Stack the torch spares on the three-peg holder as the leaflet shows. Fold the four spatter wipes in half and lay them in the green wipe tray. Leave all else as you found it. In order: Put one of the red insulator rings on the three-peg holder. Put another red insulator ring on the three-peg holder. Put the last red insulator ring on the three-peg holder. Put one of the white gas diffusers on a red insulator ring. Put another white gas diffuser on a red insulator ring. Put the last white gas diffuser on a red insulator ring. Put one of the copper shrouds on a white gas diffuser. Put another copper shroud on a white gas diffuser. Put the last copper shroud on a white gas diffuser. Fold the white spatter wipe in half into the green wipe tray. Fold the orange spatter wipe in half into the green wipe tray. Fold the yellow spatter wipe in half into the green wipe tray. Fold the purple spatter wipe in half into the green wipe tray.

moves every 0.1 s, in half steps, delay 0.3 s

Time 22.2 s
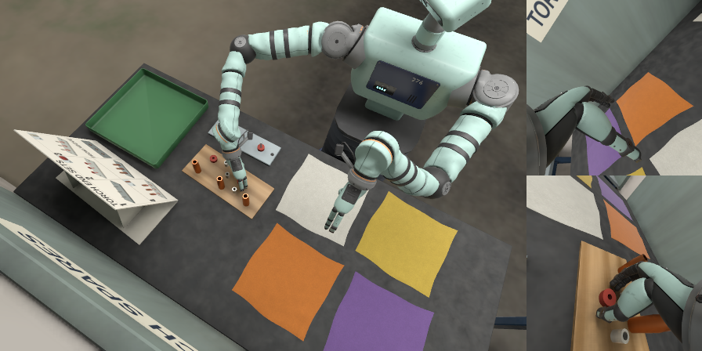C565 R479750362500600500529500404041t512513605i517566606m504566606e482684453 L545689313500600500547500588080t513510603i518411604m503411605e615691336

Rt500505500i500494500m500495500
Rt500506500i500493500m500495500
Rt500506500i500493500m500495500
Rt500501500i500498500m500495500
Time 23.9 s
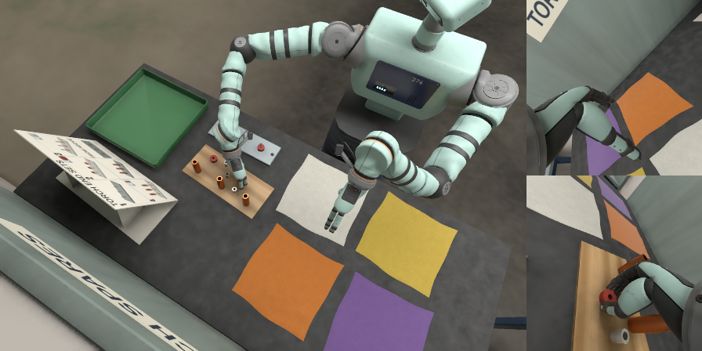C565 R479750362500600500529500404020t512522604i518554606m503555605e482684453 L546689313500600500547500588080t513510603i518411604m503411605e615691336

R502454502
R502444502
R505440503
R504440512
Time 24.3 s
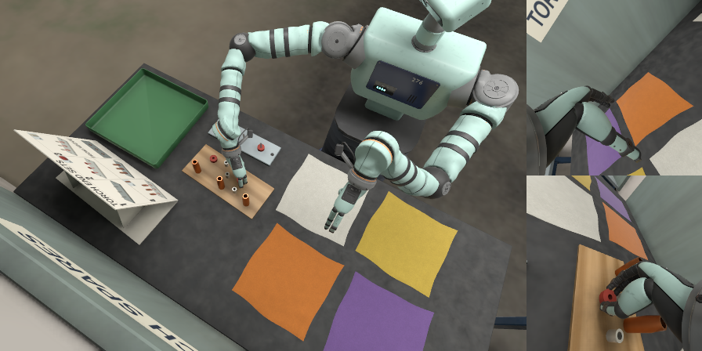C565 R479746362500600500529500404020t512522604i518554606m503555605e482682454 L545689313500600500547500588080t513510603i518411604m503411605e615691336

R503448524
R505458534
R505472548
R505486560
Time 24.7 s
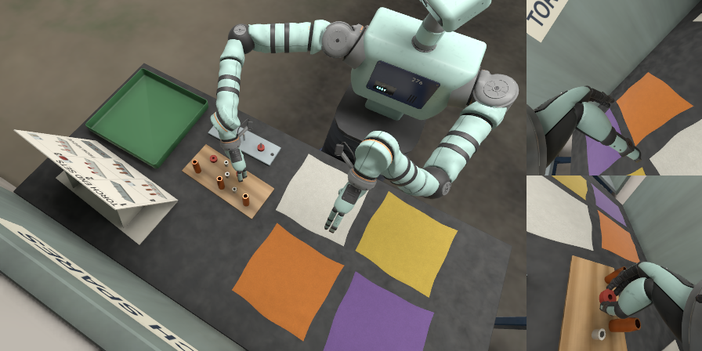C565 R479734363500600500529500404020t512522604i518554606m503555605e481675456 L545689313500600500547500588080t513510603i518411604m503411605e615691336

R506494568
R506498570
R506500572
R504500572
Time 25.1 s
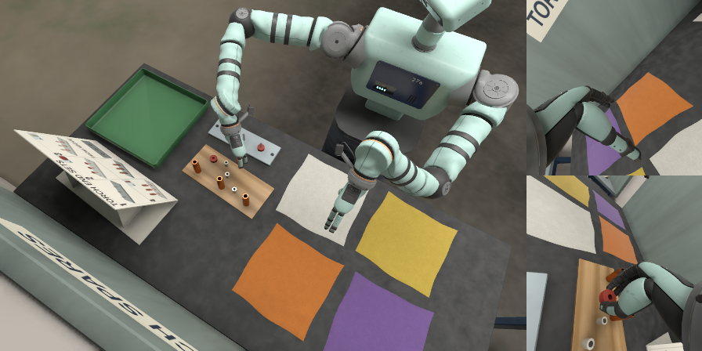C565 R480728373500600500529500404020t512522604i518554606m503555605e482667466 L545689313500600500547500588080t513510603i518411604m503411605e615691336

R504500572
R506498568
R505498560
R505498548
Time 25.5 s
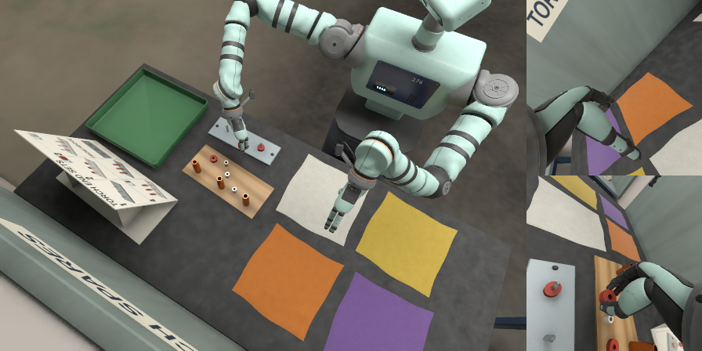C565 R480728389500600500529500404020t512522604i518554606m503555605e487655476 L546689313500600500547500588080t513510603i518411604m503411605e615691336

R505498536
R503498524
R502498516
hold
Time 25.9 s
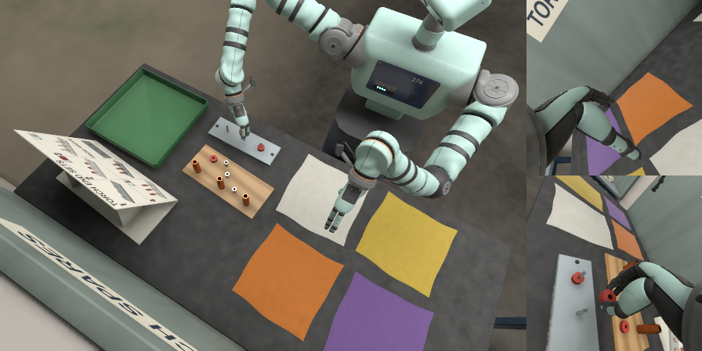C565 R481729402500600500529500404020t512522604i518554606m503555605e493643480 L546689313500600500547500588080t513510603i518411604m503411605e615691336

hold
hold
hold
hold
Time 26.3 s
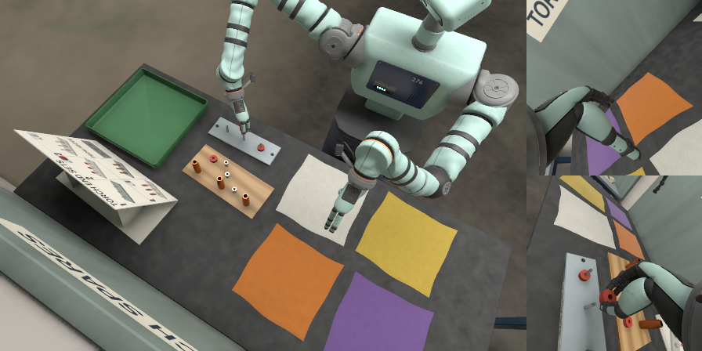C565 R481729406500600500529500404020t512522604i518554606m503555605e494640480 L545689313500600500547500588080t513510603i518411604m503411605e615691336

Rt503517495i498486495
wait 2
R502498502
R502502502
R502508502
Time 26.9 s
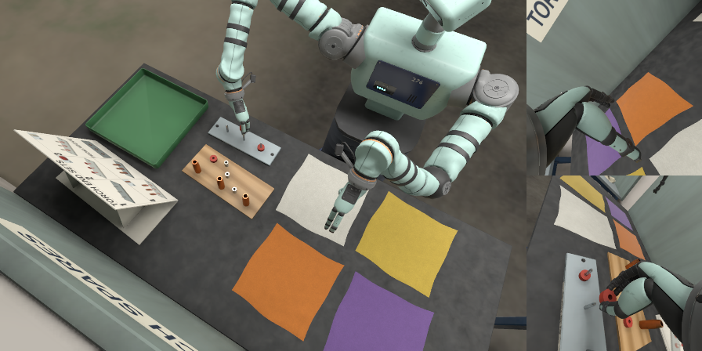C565 R481729406500600500529500404021t513522605i517554606m503555605e494640480 L546689313500600500547500588080t513510603i518411604m503411605e615691336

R502512502t500518495
R502516502
R502520502
R502520502
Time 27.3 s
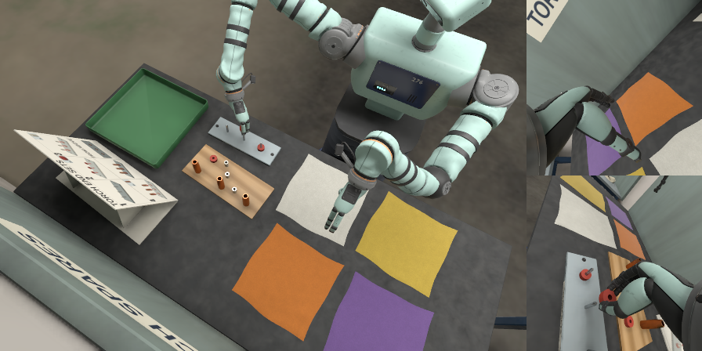C565 R481730406500600500529500404021t514521605i517554606m503554605e494641480 L546689313500600500547500588080t513510603i518411604m503411605e615691336

R502522502
R502522502
R504522501
R504522501
